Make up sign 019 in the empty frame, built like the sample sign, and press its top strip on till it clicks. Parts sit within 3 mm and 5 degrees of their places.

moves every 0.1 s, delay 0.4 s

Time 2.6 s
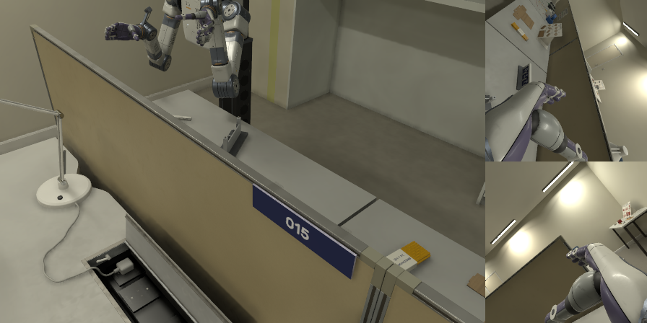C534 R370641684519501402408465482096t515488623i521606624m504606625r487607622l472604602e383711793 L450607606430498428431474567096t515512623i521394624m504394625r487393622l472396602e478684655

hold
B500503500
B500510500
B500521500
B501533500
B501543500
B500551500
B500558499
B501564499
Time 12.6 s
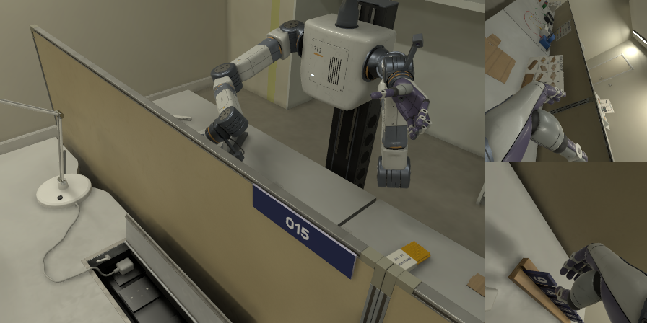C534 R454693529469581550415500447020t515529624i521564625m504565625r488565622l473567609e481653601 L582607458430498428431474567096t515512623i521394624m504394625r487393622l472396602e610684506

R501522500
R500518500
R500512500
hold
hold
R501500500
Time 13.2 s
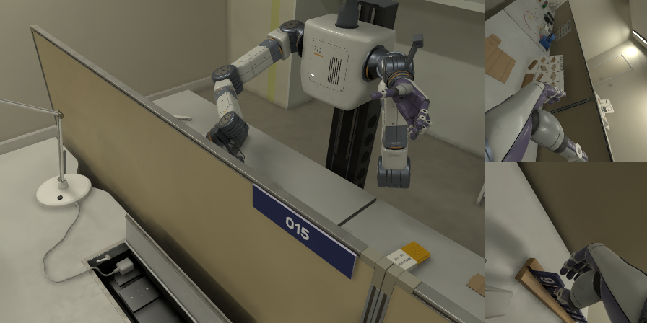C534 R454699529469581550415500447020t515529624i521564625m504565625r488565622l473567609e483657601 L582607458430498428431474567096t515512623i521394624m504394625r487393622l472396602e610684506

hold
Rt500508500i500493498m500493497
Rt501510499
Rt501510499i500493498m500493497
Rt502512497i500493497m500493496
Rt502511497i500493497m500493496
Rt502513496i500493497
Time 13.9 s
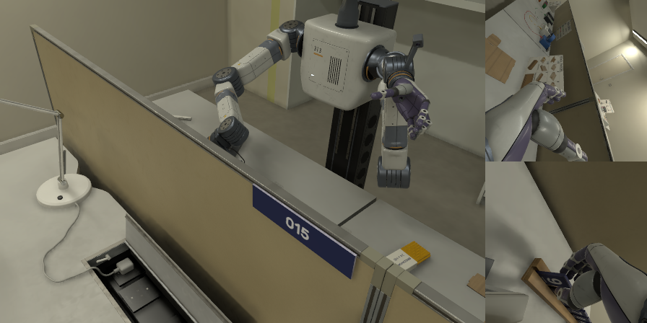C534 R455702529469581549415500447010t515535624i521559624m504560623r488565622l473567609e483657601 L582607458430498428431474567096t515512623i521394624m504394625r487393622l472396602e610684506

Rt501515495i500493497m501494496
Rt501515494
Rm501493496
hold
hold
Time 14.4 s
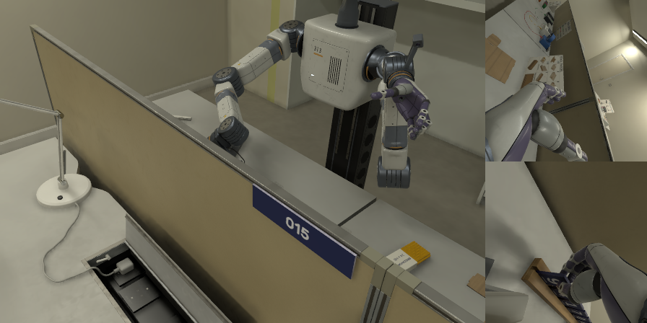C534 R455702529469581549415500447001t516540624i522556623m504556621r488565622l473567609e483657601 L582607458430498428431474567096t515512623i521394624m504394625r487393622l472396602e610684506

R500493500
R500486500
R499476500
R499471500
R500466500
R500465500
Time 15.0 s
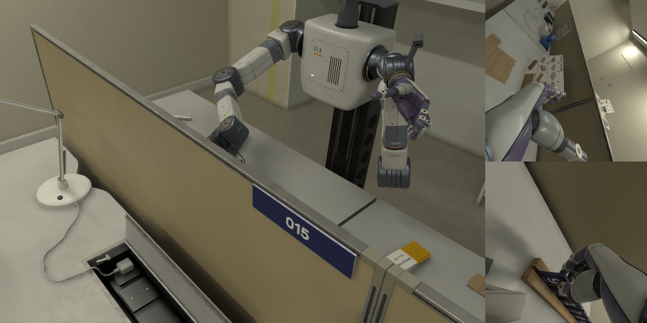C534 R455699529469581549415500447001t516540623i522556623m505556621r488565622l473567609e482656601 L582607458430498428431474567096t515512623i521394624m504394625r487393622l472396602e610684506

R500471500e496483499
R500479500
R500489500
hold
hold
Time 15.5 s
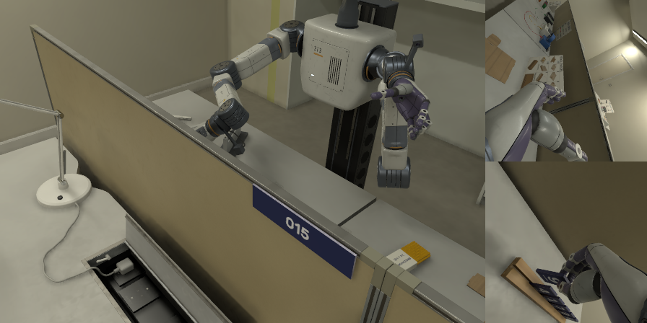C534 R455683529469581549415500447001t517540623i522556623m505555620r488565622l473567609e480649601 L582607458430498428431474567096t515512623i521394624m504394625r487393622l472396602e610684506

hold
R504495507500499500500
R508489514500498500500
R511487521500493500500
R512488523501487500500
R511493522502482500500
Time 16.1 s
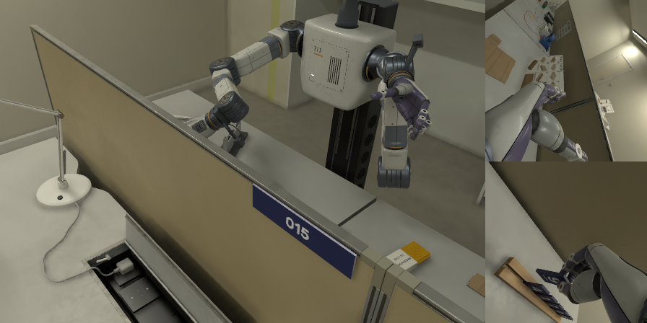C534 R455681529469581549415500447001t517540623i522556623m505555620r488565622l473567609e480647601 L582607458430498428431474567096t515512623i521394624m504394625r487393622l472396602e610684506

R510497519502480500500
R509500517502480499500
R509500517501480499500e483500531
R508500516501480499500
R509500517501480499500
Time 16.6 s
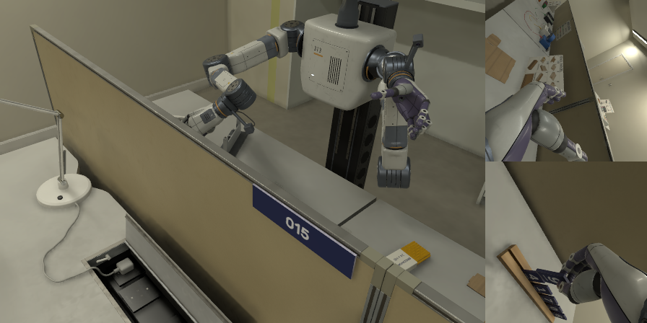C534 R460676538460581543427500432001t517540623i522556623m505555620r488565622l473567609e471649614 L582607458430498428431474568096t515512623i521394624m504394625r487393622l472396602e610684506

R508500517502480499500
R508500517502480499500
R508500517501480500500
R509500517501480500500
R508500517501480500500
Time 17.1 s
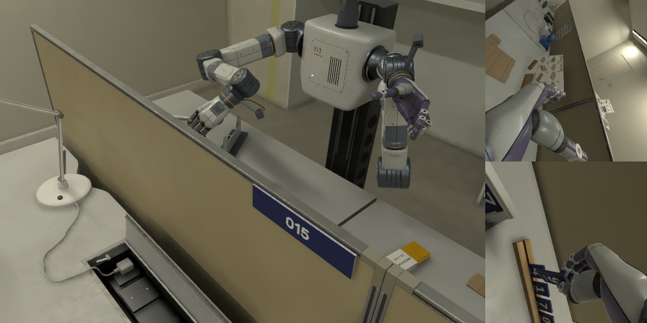C534 R464676546447580528457503410001t517540623i522556623m505555620r488565622l473567609e464649629 L582607458430498428431474568096t515512623i521394624m504394625r487393622l472396602e610684506

R508500517502479499500
R508500517502480499500e494495535
R508500517501480499500e495493536
R507500517501480499500
R507500517501479499500
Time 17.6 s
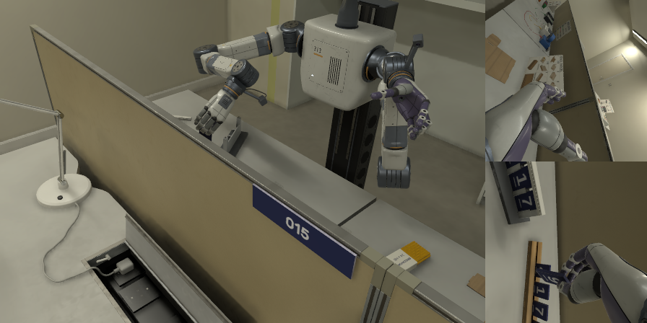C534 R468676554440580510490505401001t517540623i522556623m505555620r488565622l473567609e461649645 L582607458430498428431474568096t515512623i521394624m504394625r487393622l472396602e610684506

R507499517501479499500
R507500517501480499500
R507500517502480500500
R506500517502480500500
R506500516502479499500
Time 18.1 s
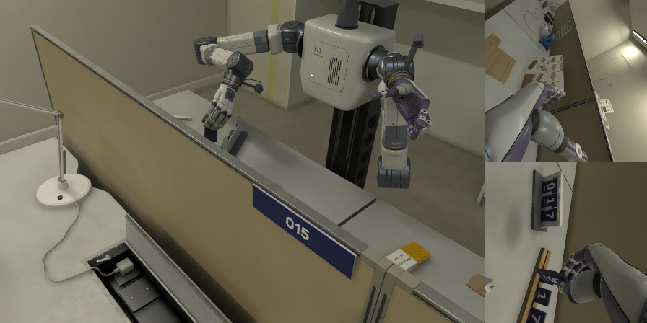C534 R472676561441580491525507403001t517540623i522556623m505555620r488565622l473567609e460646662 L582607458430498428431474568096t515512623i521394624m504394625r487393622l472396602e610684506

R506500517502480499500
R507500517501480499500
R507500517501480500500
R506500516501479499500
R506500516502479499500
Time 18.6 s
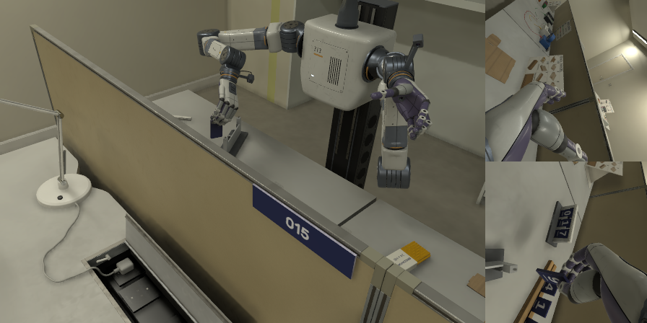C534 R476676569447581474556509418001t517540623i522556623m505555620r488565622l473567609e462643677 L582607458430498428431474568096t515512623i521394624m504394625r487393622l472396602e610684506

R506500516502479499500
R506500516501480500500
R506500516501480500500
R506501516502480500500
R505505514502481499500e502497506
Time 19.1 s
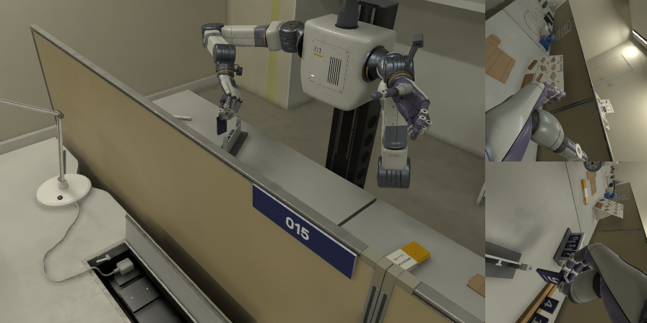C534 R480676576460582459580510441001t517540623i522556623m505555620r488565622l473567609e465641687 L582607458430498428431474567096t515512623i521394624m504394625r487393622l472396602e610684506

R504511512501484499500
R503517507501490500500
R501521503
R500521500500499500500
R500518500
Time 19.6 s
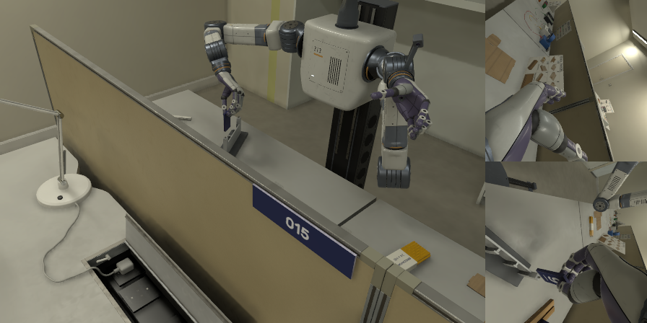C534 R483677582473583451594511467001t517540623i522556623m505555620r488565622l473567609e467640692 L582607458430498428431474567096t515512623i521394624m504394625r487393622l472396602e610684506

R500511500
hold
hold
R501500500
hold
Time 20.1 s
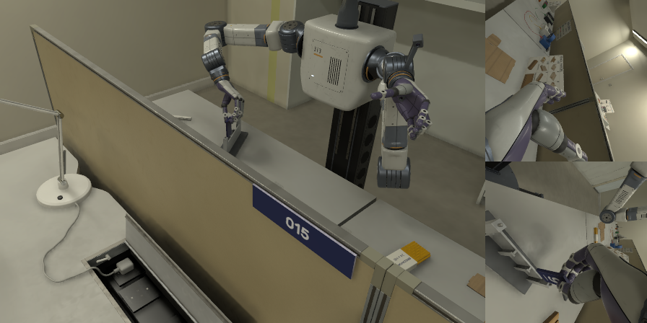C534 R484687583477583449596510473001t517540623i522556623m505555620r488565622l473567609e467642692 L582607458430498428431474567096t515512623i521394624m504394625r487393622l472396602e610684506

R500501500501500501500
R498502500501500502500
R498502499
R499503499
R500503500
R500504500
R500505500
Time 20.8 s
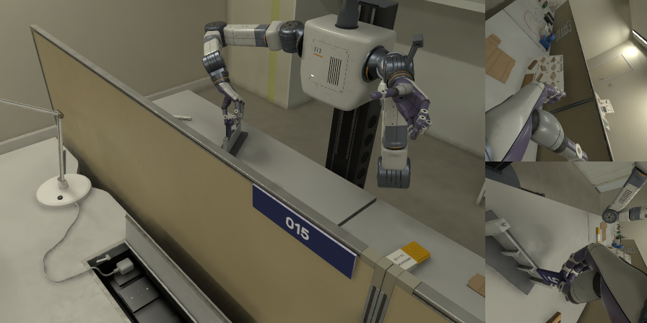C534 R483687583475583450596512473001t517540623i522556623m505555620r488565622l473567609e467642692 L582607458430498428431474567096t515512623i521394624m504394625r487393622l472396602e610684506

R500505500
R500506500
R500506500
R500506500
R500505500
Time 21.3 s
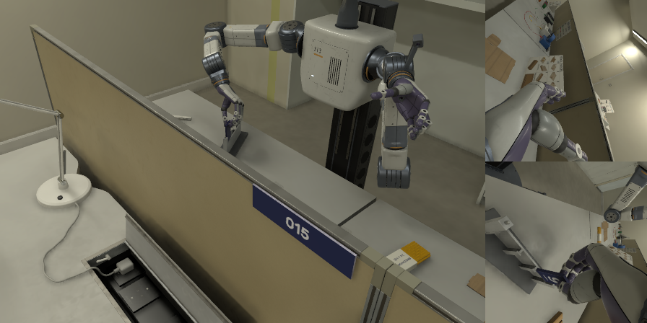C534 R483689583475583450596512473001t517540623i522556623m505555620r488565622l473567609e467643691 L582607458430498428431474567096t515512623i521394624m504394625r487393622l472396602e610684506

R500506500
R500506500
R500506500
R500505500
R500506500
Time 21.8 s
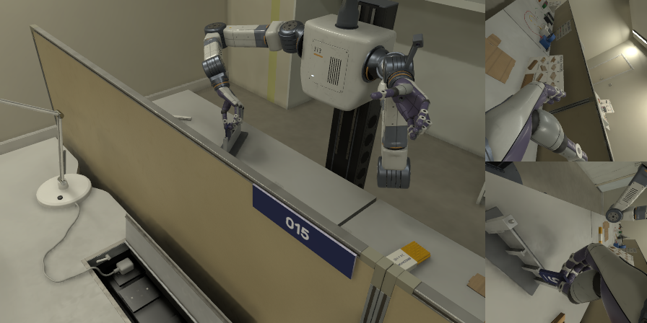C534 R483692583475583450596512473001t517540623i522556623m505555620r488565622l473567609e467644691 L582607458430498428431474567096t515512623i521394624m504394625r487393622l472396602e610684506

R500506500
R500506500
R500505500
R500505500
R500506500
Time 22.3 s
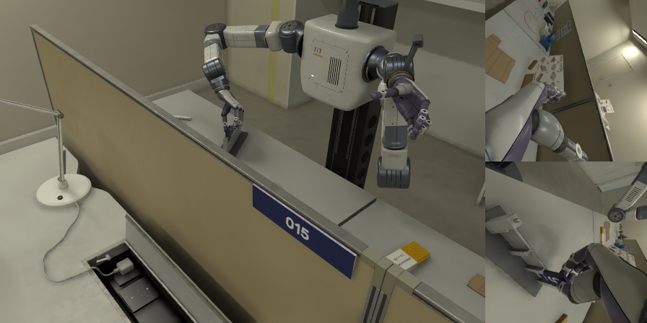C534 R483695583475583450596512473001t517540623i522556623m505555620r488565622l473567609e467645691 L582607458430498428431474567096t515512623i521394624m504394625r487393622l472396602e610684506

R500506500
R500506500
R500506500
R500506501
R500504500
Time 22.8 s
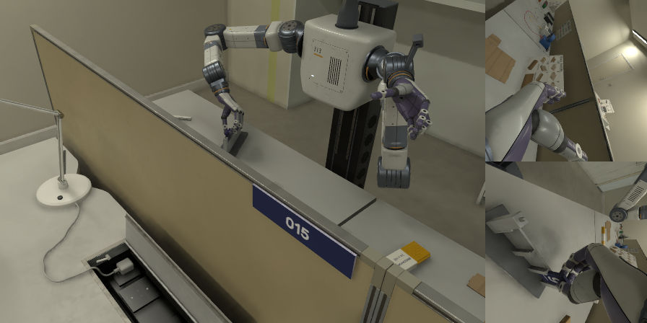C534 R483698583475583450596512473001t517540623i522556623m505555620r488565622l473567609e467646691 L582607458430498428431474567096t515512623i521394624m504394625r487393622l472396602e610684506

R500502500
hold
hold
Rt500507498i500497499m500497499
Rt500501500i500500501m500499500
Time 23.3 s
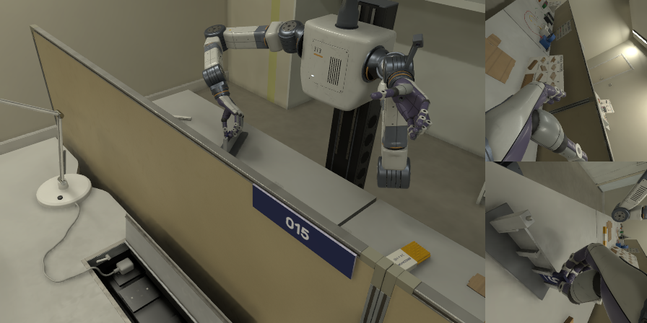C534 R483700583475583450596512473001t517540623i522556622m505555620r488565622l473567609e467646691 L582607458430498428431474567096t515512623i521394624m504394625r487393622l472396602e610684506

Rt500498500i500502500m500502500r500502500l500502500
R500498500t500497500i500504500m500503500
R500491500m500503500r500499500l500499500
R500480500r500499500
R498468499500503501500t499495500i500501501m500502502
R496463496500507501500t499494500i499502502m500504503
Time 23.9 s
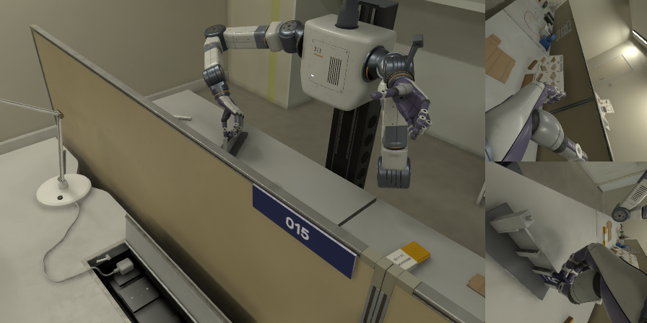C534 R483700583475583450596512473005t517537624i522558623m505557620r488567622l473568609e467646691 L582607458430498428431474567096t515512623i521394624m504394625r487393622l472396602e610684506

R492473493499513500500i499503502m500504503r500499500
R490489491498518500500m499504502l500501500e500494500
R488499490498520500500t499498501i500502501m499503502e499495499
R488500490498521500500e499499497
R488500490498521500500e498501496
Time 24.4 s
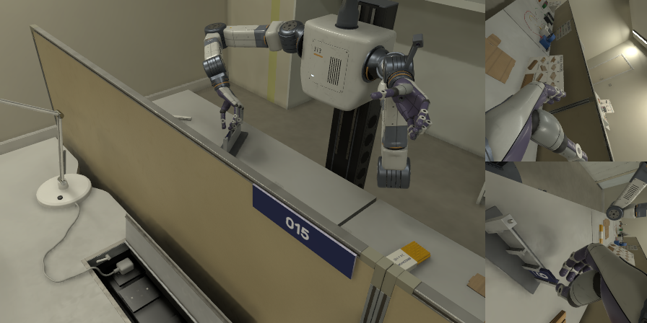C534 R482687582470583452593513465015t516531624i521562624m505562623r488566622l472567609e467643691 L582607458430498428431474567096t515512623i521394624m504394625r487393622l472396602e610684506

R488500490498521500500
R487501490499521500500
R487500489499521500500
R487500489498521500500
R487500489498521501500
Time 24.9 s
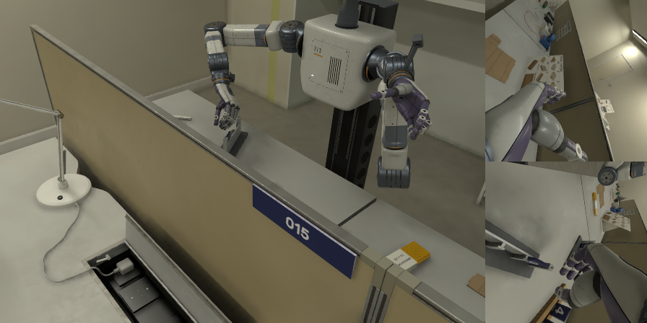C534 R476687578457582462577512438020t515529625i521564625m504564625r488565622l472567609e466642690 L582607458430498428431474567096t515512623i521394624m504394625r487393622l472396602e610684506

R488500490498520501500
R488500489498521500500
R487500489498521500500
R487500489499521500500
R486500489499521501500
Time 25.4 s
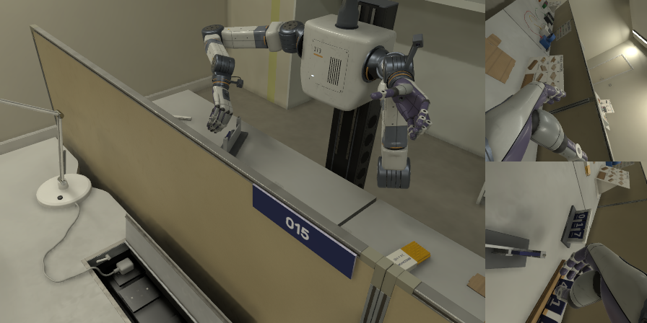C534 R469687574446581477551510415020t515529625i521564625m504564625r488565622l472567609e464645683 L582607458430498428431474567096t515512623i521394624m504394625r487393622l472396602e610684506

R487500489499520501500
R487500489498520500500
R487501489498521500500
R486501489498521500500
R486500489499521501500
